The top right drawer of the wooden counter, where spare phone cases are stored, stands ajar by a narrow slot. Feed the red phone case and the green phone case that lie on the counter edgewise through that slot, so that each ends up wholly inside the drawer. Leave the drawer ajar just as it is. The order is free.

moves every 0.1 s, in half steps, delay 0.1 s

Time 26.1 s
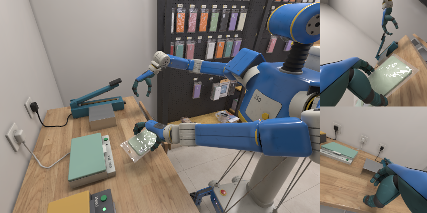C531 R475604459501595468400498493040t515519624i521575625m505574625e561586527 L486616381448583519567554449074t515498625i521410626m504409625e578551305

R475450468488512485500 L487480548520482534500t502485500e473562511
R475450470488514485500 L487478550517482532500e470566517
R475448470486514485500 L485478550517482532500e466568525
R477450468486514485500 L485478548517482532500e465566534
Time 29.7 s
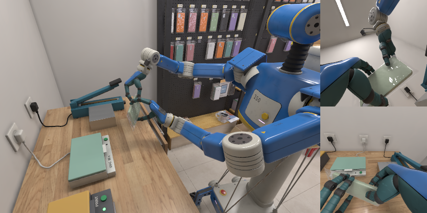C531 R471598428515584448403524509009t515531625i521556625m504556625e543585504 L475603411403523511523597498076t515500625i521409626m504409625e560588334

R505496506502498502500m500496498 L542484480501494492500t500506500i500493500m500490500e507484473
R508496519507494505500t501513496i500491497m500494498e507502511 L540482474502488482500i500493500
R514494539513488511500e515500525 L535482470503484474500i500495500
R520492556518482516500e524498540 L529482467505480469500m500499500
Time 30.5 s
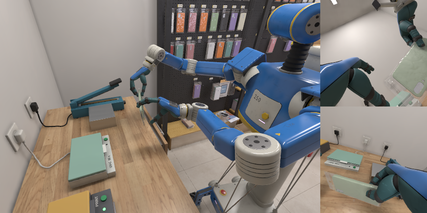C531 R476598447508595469401505491006t515534624i522554625m503555625e552583518 L488599398416554492553584511093t515507625i521399626m504399625e563581324

R526508576524476522500 L524482463505478465500
R526512576524474522500 L522484464505478465500e500476496
R526516574522474520500 L522484464503478468500
R523520572522476520500 L521484466503478470500
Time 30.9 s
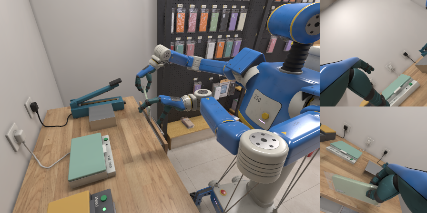C531 R480600462498599484403494476006t515534624i522554625m503555625e561582527 L493597392431571484567571521093t515507625i521399626m504399625e563578323

R520518560520480518500 L519488472503482474500
R516514543515486513500 L514492479502486480500
R512508523509492507500e519500512 L509494485501492488500
R505502508
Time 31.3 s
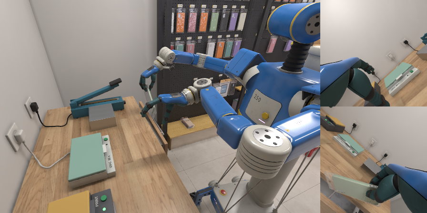C531 R483604474488599495408487463006t515534624i522554625m503555625e573579537 L497595386447582478576558530093t515507625i521399626m504399625e563575323

hold
hold
hold
R508514501497502506500
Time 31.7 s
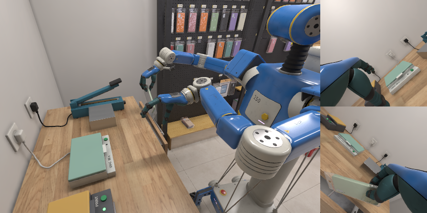C531 R483605474488599495408487462006t515534624i522554625m503555625e573579537 L496595386447582478576557531093t515507625i521399626m504399625e563575323

R513536505495502513500
R519560506492504519500
R521570506490504521500
R521576504490502523500e550542517
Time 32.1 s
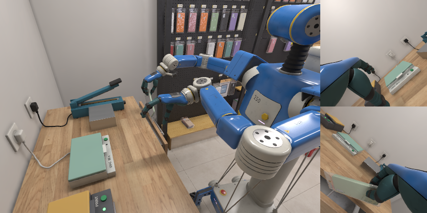C531 R485615475477597491409475466006t515534624i522554625m503555625e582581541 L496595386447582478576557531093t515507625i521399626m504399625e563575323

R516572502490502523500
R512572501490500521500
R508570501492500519500 L504500498
R502566498494500517500
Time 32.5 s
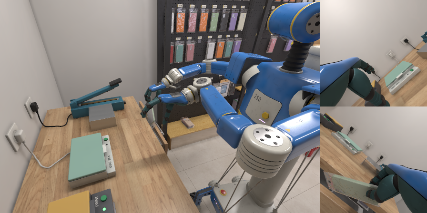C531 R486630475463592485414460468006t515534624i522554625m503555625e590594542 L497595386447582478576558531093t515507625i521399626m504399625e563575323

R498562496493500515500
R493556495493500515500
R493550495495500513500
R493542495497500510500
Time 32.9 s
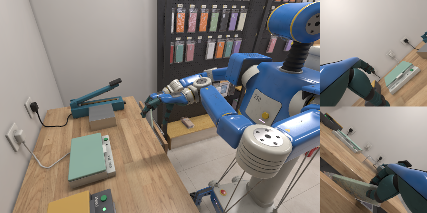C531 R485641475455587481418451470006t515534624i522554625m503555625e594605540 L497595386447582478576558531093t515507625i521399626m504399625e563575323

R495532494497500508500
R498518496
hold
hold
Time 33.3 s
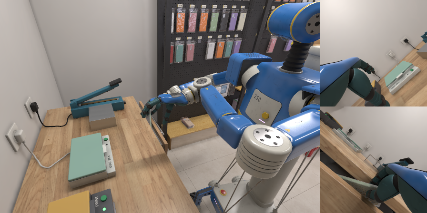C531 R483647474451585480420447471006t515534624i522554625m503555625e596614536 L497595386447582478576558531093t515507625i521399626m504399625e563575323

hold
R504494500t500507498i499496498m501498499
Rt499500500i500499500m500499500
R504494500t500498500i500502500m500502500
R504492500t500496500i500504500m499504500
R508480501504500496500t500491500i500514500m500511500
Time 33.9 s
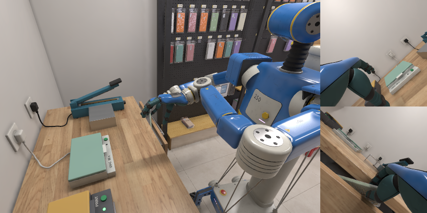C531 R484647474451585480420447471009t515532625i521555626m504556626e596614536 L497595386447582478576558531093t515507625i521399626m504399625e563575323

R512464503507500487500t500479500i500522500m500518500
R519442504512498477500t500484500i500520500m501516500
R523424506515496468500t500491500m501513500
R519404506517498466500e454360521
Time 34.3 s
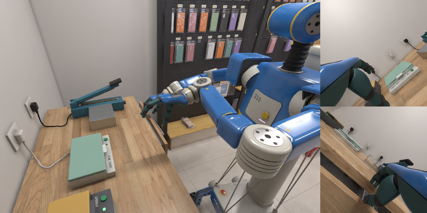C531 R487639475461591484415458467046t515514625i521577625m504574625e591596542 L497595386447582478576558531093t515507625i521399626m504399625e563575323

R510390503515498466500e456384504
R498386496513498471500
R489392491510498475500
R491414491506500481500
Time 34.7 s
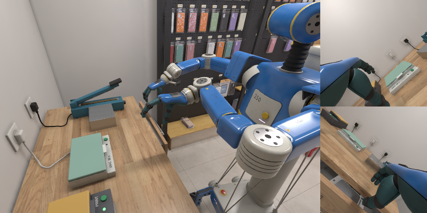C531 R488619476482598494409481463050t515514625i521579625m504579626e582578541 L497595386447582478576558531093t515507625i521399626m504399625e563575323

R493440493505500487500
R498468496
hold
hold
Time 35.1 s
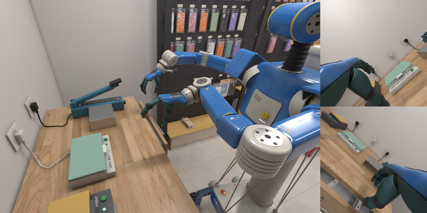C531 R487609475490599497408489463050t515514625i521579625m504579626e578576539 L497596386447582478576557531093t515507625i521399626m504399625e563575323

R502496500500500500500
hold
hold
R504498498
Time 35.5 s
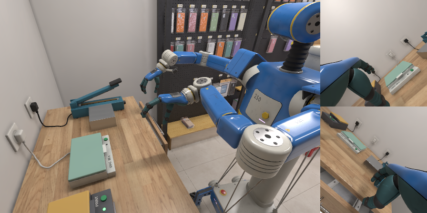C531 R487609476490599497408489462050t515514625i521579625m504579626e577576539 L497595386447582478576558531093t515507625i521399626m504399625e563575323

hold
hold
hold
hold
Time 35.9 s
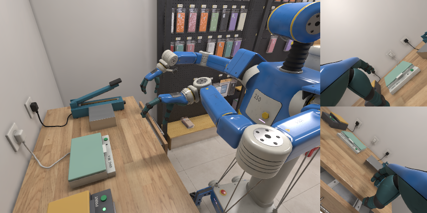C531 R487609475490599496408489463050t515514625i521579625m504579626e578576539 L497595386447582478576558531093t515507625i521399626m504399625e563575323

hold
hold
hold
hold
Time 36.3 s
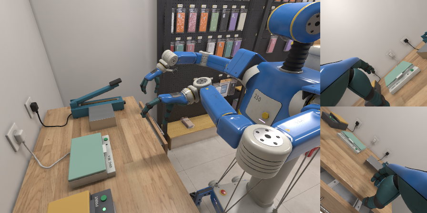C531 R487609476490599496408489463050t515514625i521579625m504579626e578576539 L497595386447582478576558531093t515507625i521399626m504399625e563575323

done
